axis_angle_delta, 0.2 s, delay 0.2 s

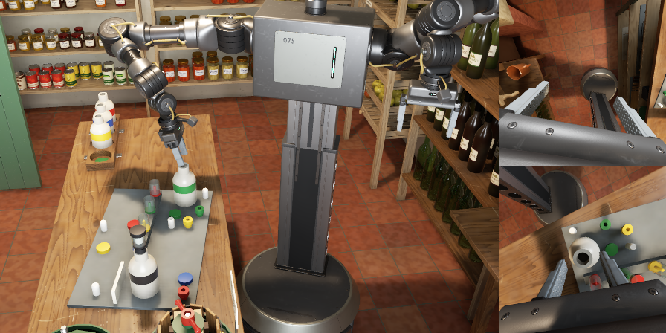R 261 -385 196, -4 24 -97, 99 17 0, 56. L 430 344 504, 0 0 -100, 0 -100 0, 110. Base. Camera 1708 202 1187, -81 -20 -55, -24 97 1

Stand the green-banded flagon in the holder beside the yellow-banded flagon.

right position: -0.1 0.0 -1.4; rotation: 0.39 -0.34 -0.85 0.2
left position: 0.0 0.0 0.0
base: 0.0 0.0 0.0
